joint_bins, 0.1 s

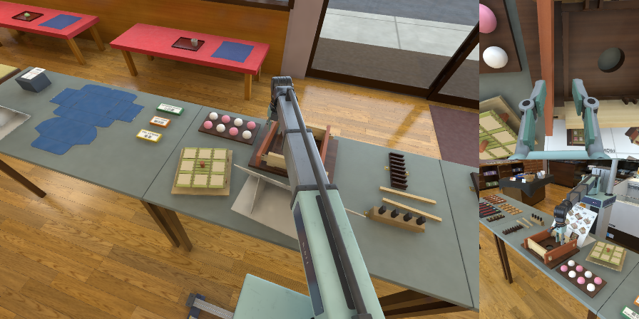R joints -22 87 177 159 0 -87 23, 789 296 131, 0 -1 -100, -1 -100 1, 38. Torso joints 704. Base. Camera 25 195 886, 57 20 -79, 33 -94 0

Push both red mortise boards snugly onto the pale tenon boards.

128 128 128 128 128 128 128 100 128 128 128 128
